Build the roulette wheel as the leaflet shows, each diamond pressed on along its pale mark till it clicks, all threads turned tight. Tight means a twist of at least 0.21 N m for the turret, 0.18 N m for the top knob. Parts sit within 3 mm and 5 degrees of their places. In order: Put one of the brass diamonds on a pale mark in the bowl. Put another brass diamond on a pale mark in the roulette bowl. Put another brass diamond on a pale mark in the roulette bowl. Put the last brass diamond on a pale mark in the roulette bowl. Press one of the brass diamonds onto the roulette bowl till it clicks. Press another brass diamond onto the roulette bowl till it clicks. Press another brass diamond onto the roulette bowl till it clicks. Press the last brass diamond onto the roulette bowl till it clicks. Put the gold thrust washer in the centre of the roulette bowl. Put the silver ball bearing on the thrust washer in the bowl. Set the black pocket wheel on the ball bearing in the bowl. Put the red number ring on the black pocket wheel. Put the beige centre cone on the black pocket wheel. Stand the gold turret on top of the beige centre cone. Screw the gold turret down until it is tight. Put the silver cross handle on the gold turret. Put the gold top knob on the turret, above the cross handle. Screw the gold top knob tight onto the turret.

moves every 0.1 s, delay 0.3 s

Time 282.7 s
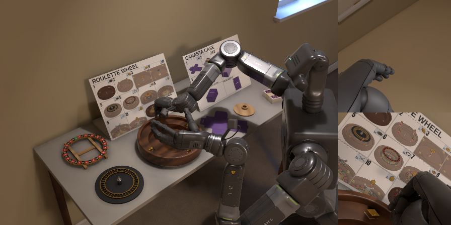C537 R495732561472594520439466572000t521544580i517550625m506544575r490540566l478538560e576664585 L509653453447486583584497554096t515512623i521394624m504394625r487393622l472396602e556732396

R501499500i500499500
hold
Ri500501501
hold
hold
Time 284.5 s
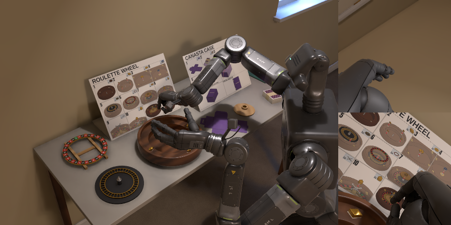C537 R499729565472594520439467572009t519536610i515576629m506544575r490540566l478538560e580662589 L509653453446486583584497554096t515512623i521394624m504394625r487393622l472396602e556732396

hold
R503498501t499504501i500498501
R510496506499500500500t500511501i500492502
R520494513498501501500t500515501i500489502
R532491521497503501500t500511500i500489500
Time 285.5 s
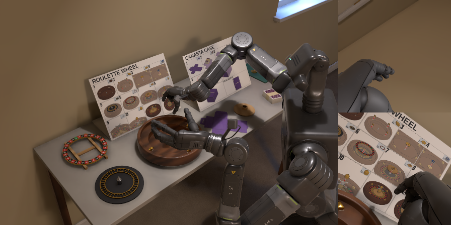C537 R509726572471594517442468575046t515506625i515589626m506544575r490540566l479539560e590660597 L509653453447486583584497554096t515512623i521394624m504394625r487393622l472396602e556732396

R549487532496504501500i500495500e565523525
R549486532497505501500t500502500i500497500m500500499l500500499e566527520
R548486532497505501500t500499500i500498500m500500499
R548487532497505500500t500501500i500497500
R548487533496504501500t500506499i500493499m500500499r500500499l500500499
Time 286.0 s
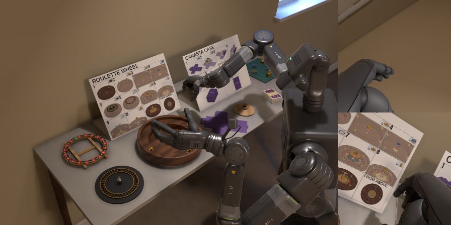C537 R533720588471595513447473580034t515513625i515582625m506544575r490540566l479539560e619665612 L509653453447486583584497554096t515512623i521394624m504394625r487393622l472396602e556732396

R548486533496504501500t500501500i500501500m500500501r500500501l501500500
R547486534497504501500i500503500m500500501r500500501
R546487535497505500500e549545483
R544487537497505501500t500499500e542543480
R542487539497505501500e534539479
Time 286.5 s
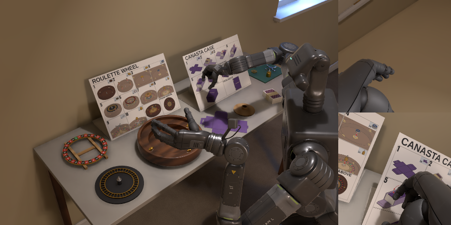C537 R556714604470595509454477586028t515517624i515576625m506544573r490540565l479539559e652683615 L509653453447486583584497554096t515512623i521394624m504394625r487393622l472396602e557732396

R541487541497504501500e527531480
R539486542497504502500e522525481
R538487543497504502500e518520484
R536487544497504502500e510513489
R536487544497505501500e506510493
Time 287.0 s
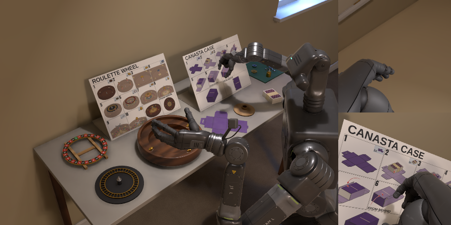C537 R577707622469595506461481590032t515514625i515579625m506544574r490540566l479539559e672703606 L509653453447486583584497554096t515512623i521394624m504394625r487393622l472396602e557732396

R536486544497505502500e504507495
R536486544497505502500e503503497
R537486544497504502500e500499500
R537487544498504501500e498496503
R537488544498504501500e496494505
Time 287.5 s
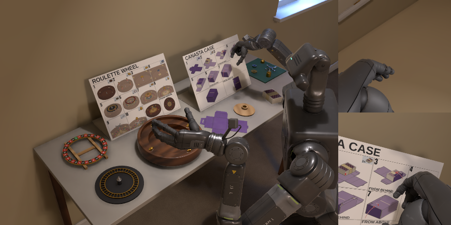C537 R595701644466594503468485594032t515514625i515579625m506544574r490540566l479539559e677710600 L509653453447486583584497554096t515512623i521394624m504394625r487393622l472396602e556732396

R537493544497505501500e496493505
R536498543497505502500e497493504
R536509541497506502500e499498501
R536520539497506502500e501501499
R533532534497506502500e503506496
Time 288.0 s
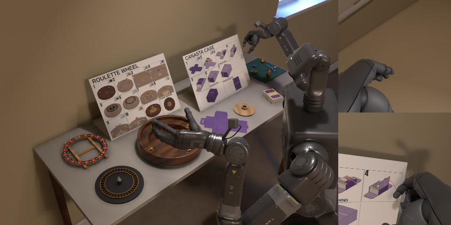C537 R613696666463593500474490596032t515514625i515579625m506544574r490540566l479539559e676708602 L509653453447486583584497554096t515512623i521394624m504394625r487393622l472396602e557732396

R529539529498505503500e504510494
R525546524498505503500e505512492
R523548521498505502500e509507492
R523550519498505502500
R523549519498505502500
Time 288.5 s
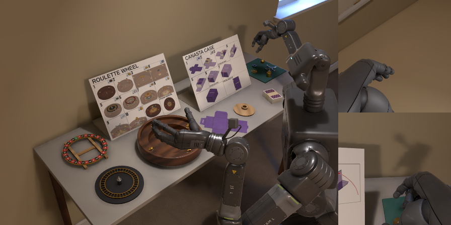C537 R629707685459591498483495598032t515514625i515579625m506544574r490540566l479539559e676709601 L509653453447486583584497554096t515512623i521394624m504394625r487393622l472396602e557732396

R521547518498504502500
R518542517498504502500
R514532513498503502500
R510522508499502501500
R505511504500501500500
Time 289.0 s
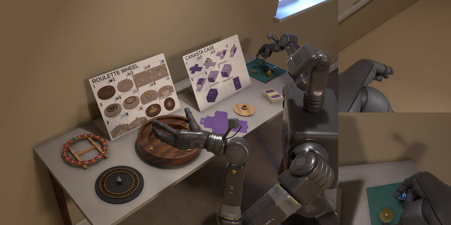C537 R641732695455589497491499600032t515514625i515579625m506544574r490540566l479539559e679712598 L510653453447486583584497554096t515512623i521394624m504394625r487393622l472396602e556732396

hold
hold
hold
hold
hold
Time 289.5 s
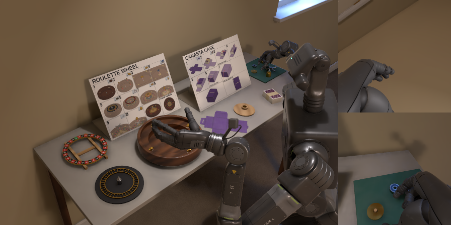C537 R645742699453588497494500600032t515514625i515579625m506544574r490540566l479539559e677712600 L510653453447486583584497554096t515512623i521394624m504394625r487393622l472396602e556732396

R498498498
hold
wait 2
R491504499
R483510498
R479514497e501502498
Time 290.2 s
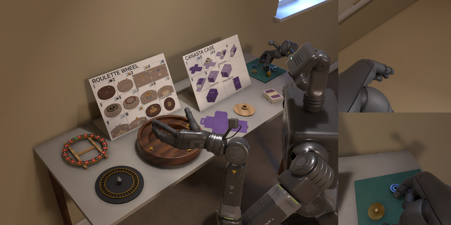C537 R645742699454589497494500600032t515514625i515579625m506544574r490540566l479539559e677712599 L510653453446486583584497554096t515512623i521394624m504394625r487393622l472396602e556732396

R481515497e503499498
R488514498
R495512499
R499507499
hold
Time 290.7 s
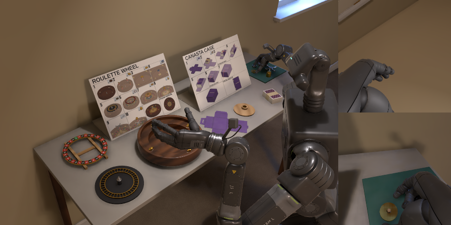C537 R637748698454589497494500600032t515514625i515579625m506544574r490540566l479539559e677713599 L509653453447486583584497554096t515512623i521394624m504394625r487393622l472396602e556732396

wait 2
Rt500505500i500495500
hold
Rt500505500i500495500
Rt500505500i500495500
Ri500495500
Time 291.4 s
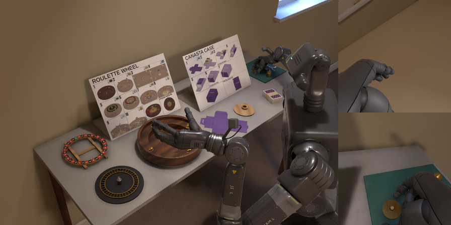C537 R637751698454589497494500600031t515515625i515578625m506544574r490540566l479539559e677714599 L510653453447486583584497554096t515512623i521394624m504394625r487393622l472396602e557732396

Rt500505500i500495500
Rt500505500i500495500
Rt500502500i500498500
Rt500505499i501495499m500500499r500500499
Rt500511497i501490497m500500497r500500497l500500498
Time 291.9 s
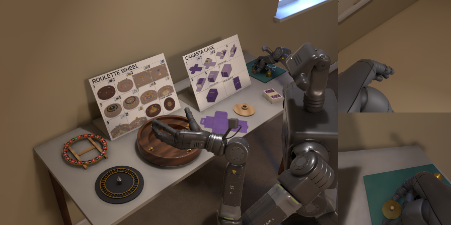C537 R637751698454589497494500600020t515522625i515571625m506544574r490540566l479539559e677714599 L510653453447486583584497554096t515512623i521394624m504394625r487393622l472396602e557732396

Rt501515496i502486496
Rm500500497r500500497l501500497
Rt500512497i501489497m500500497r500500497
Rt499507499i500493499m500500497r500500497l501500498
Rt499506499i500494499m500500497r500500497l500500498
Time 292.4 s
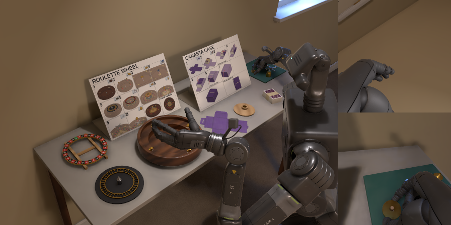C537 R637751698454589497494500600017t516524624i515568625m506544572r490540564l479539558e677714599 L510653453447486583584497554096t515512623i521394624m504394625r487393622l472396602e557732396

Rt500506499m500500497l500500498
Rm500500497r500501498l500501498
R500498499m500501498
R500493499
R499488499r499502499l500501500
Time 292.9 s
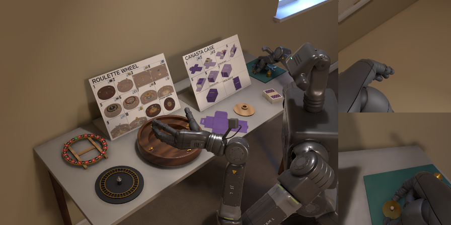C537 R637751698454589497494500600017t515524624i515569625m506544567r490539560l479539554e677714599 L510653453447486583584497554096t515512623i521394624m504394625r487393622l472396602e557732396

R499485499
R499484498
R497481497
R494477494
R490469489500499500500e506495498
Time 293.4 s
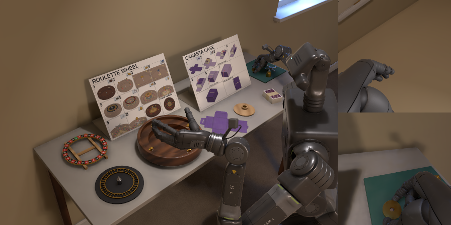C537 R637748698454589497494500600018t515524624i515569625m506545565r490542558l478541553e678713599 L510653453447486583584497554096t515512623i521394624m504394625r487393622l472396602e557732396

R487460483500498500500e508495496
R483453478500498500500e508494497
R481449476500497500500i501493499e507490499
R480447475500497500500t501508498i502491498m500500499r500501499l500500499e503490502
R479447475500497500500t501510498i502490498r500501498e500489504
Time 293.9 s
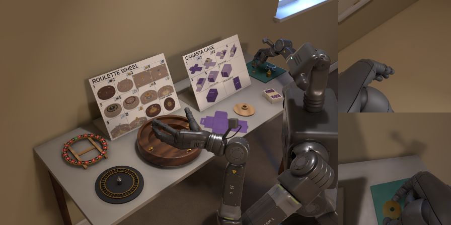C537 R634735694454588497493500600018t515524624i515569625m506545565r490542558l478541553e681710598 L510653453446486583584497554096t515512623i521394624m504394625r487393622l472396602e557732396

R478450473500497500500t501511497i502489497m500500498l500500499e499489505
R476453470500497500500t500513497i501487497l500500499e498488506
R472460465500497500500t501514497i501486497e498490505
R468468461500497500500e497494504
R465480457500496500500e498498502
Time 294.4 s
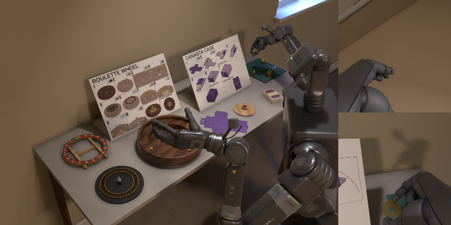C537 R625711682454589495489499599017t515524624i516569625m506545564r490543557l478541552e683705599 L510653453446486583584497554096t515512623i521394624m504394625r487393622l472396602e557732396

R464491455499496500500i502486496e500500500
R462501453499496500500e502502498
R462508453e501504498
R463512454500497500500e499504499
R463513454500497500500e499503500
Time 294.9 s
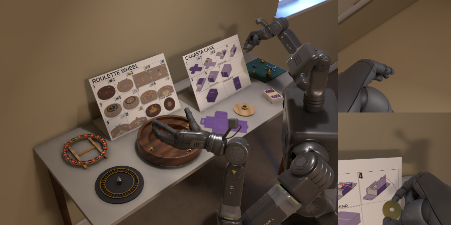C537 R610698663454589493483499599017t515525624i515568625m506545563r490543556l478541551e682703600 L509653453446486583584497554096t515512623i521394624m504394625r487393622l472396602e557732396

R463512454500497500500e497498503
R463512454499497500500e494495506
R463513454499497500500e492493508
R463513454500497500500e487489511
R463513453500497500500t500512497i502489497r500501499e485487513
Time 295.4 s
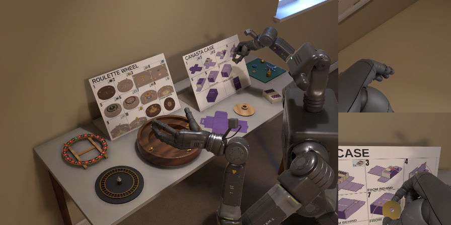C537 R592703641455589491479499598017t516524624i515568625m506545563r490543556l478541551e682704599 L509653453446486583584497554096t515512623i521394624m504394625r487393622l472396602e557732396

R463512454500497500500t500511498i502491498e478484516
R463511454500497501500t500509498i502492498e472480517
R463513454500497500500t500508499i501493499e468476520
R462513453500497500500t500506499i500494499
R463513453499497500500m500500501r500499501
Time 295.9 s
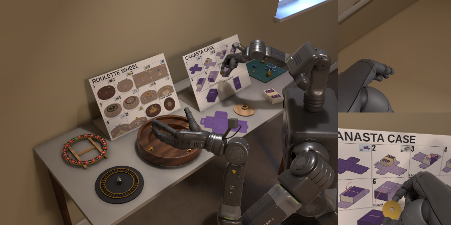C537 R574710618455589489475500597017t515524624i515568625m506545563r490543556l478541551e675698605 L509653453447486583584498554096t515512623i521394624m504394625r487393622l472396602e557732396

R463511453l501500501
R464512454500498500500t500507498i501493498m500500502r500499501
R463513453500497500500t500506499m500500501e434467508
R464513454500497500500t500507499e433469502
R464512454500497500500i501494499r500500501e430472495
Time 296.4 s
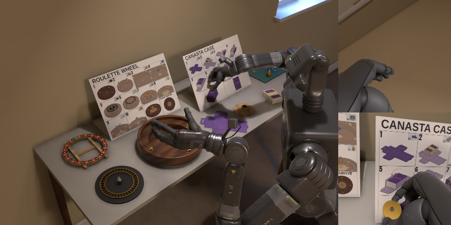C537 R557717596456589486470500596018t515524624i515569625m506545564r490543556l478541551e655685614 L509653453446486583584497554096t515512623i521394624m504394625r487393622l472396602e556732396

R464513454500497500500t500509498i501493499e429478489
R464512454t500507499i501494499e430483482
R463512453500497501500e432486476
R464512453500497500500
R464512453500497500500i501493499
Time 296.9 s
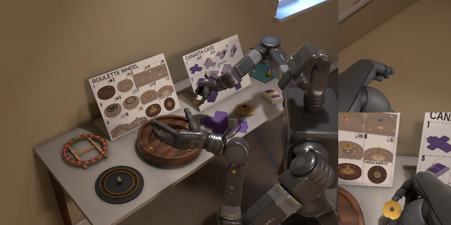C537 R539724574457589485466500594018t515524624i515569625m506545564r490542558l478541552e622671614 L509653453446486583584497554096t515512623i521394624m504394625r487393622l472396602e557732396

R466513454500498500500t501508498i501491498r500500499
R465513455500497501500t501507498i501493498m500500499
R468517460t501508498i501492498r500501499l500500499
R473521465500497500500t500507499i501494499
R482522476t500509498i501492498
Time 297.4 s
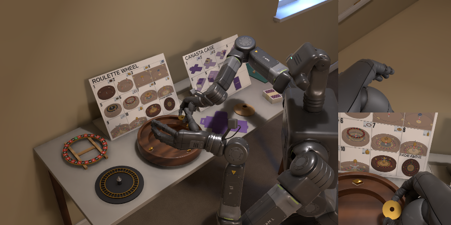C537 R521730551458589483462499593017t515524625i515569625m506545564r490542558l478541552e591668600 L509653453446486583584497554096t515512623i521394624m504394625r487393622l472396602e557732396

R490518485t500510498i501490498e485508486
R497510494499499501500t501511498i502489498r500500499
R499503498t500507499i501493499
R501499501t500506499i501494499r499500500
Rm500500501r500500501l501500501
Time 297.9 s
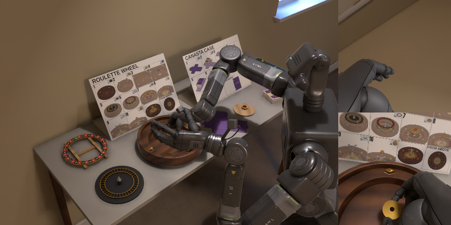C537 R509740536459589482459499591017t515524624i515568625m506545564r490543557l478541551e575673586 L509653453446486583584497554096t515512623i521394624m504394625r487393622l472396602e557732396

hold
Rt501506499
hold
R502499501
hold
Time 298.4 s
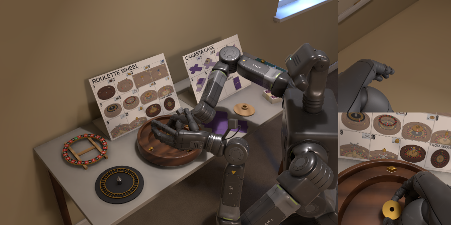C537 R509741535458589481458500591018t515524624i515569625m506545564r490543557l479541552e575673586 L509653453446486583584497554096t515512623i521394624m504394625r487393622l472396602e556732396

R502499501
hold
hold
hold
R502502501
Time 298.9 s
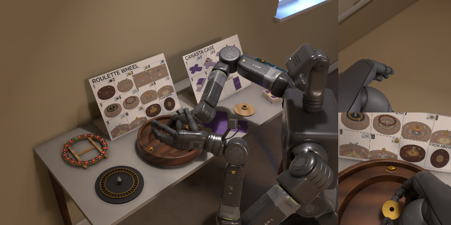C537 R509742536458589481458500591018t516524624i515569625m506545564r490543557l479541552e575673586 L509653453446486583584497554096t515512623i521394624m504394625r487393622l472396602e556732396

R502506501
R502508501
R501507500
R501504500
hold
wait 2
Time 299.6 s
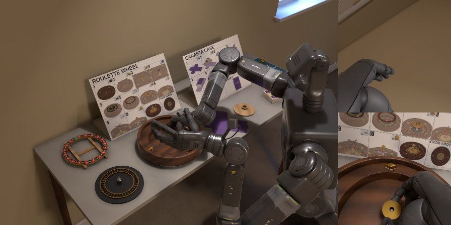C537 R509744536458589481458500591018t516524624i515568625m506545564r490543557l479541552e575675586 L509653453446486583584497554096t515512623i521394624m504394625r487393622l472396602e556732396

R501505500
R501510500
R501512500
R501509500
hold
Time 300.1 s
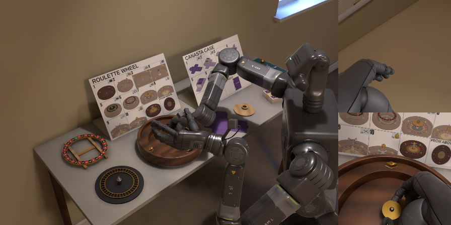C537 R510746536458589481458500591018t516524625i515568625m506545564r490543557l479541552e575676586 L509653453446486583584497554096t515512623i521394624m504394625r487393622l472396602e556732396

hold
hold
Rt500505499i501496499
Rt500502500i500499500
Rt500499500i500501500
Rt500499500i500501500
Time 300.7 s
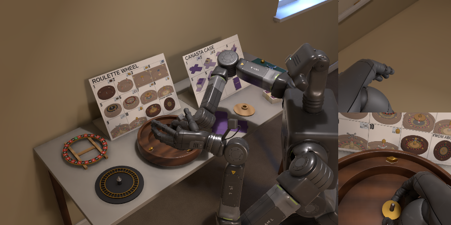C537 R510750536458589481458500591018t516524625i515568625m506545564r490543557l479541552e574678586 L509653453446486583584497554096t515512623i521394624m504394625r487393622l472396602e556732396

Rt500498500i500502500
Rt500497500i500502500
Rt500495500i500506500m500499503r500500502l500499502
Rt500495500i500506500m500499505l500499504
Rm500499507r500497504l500499503
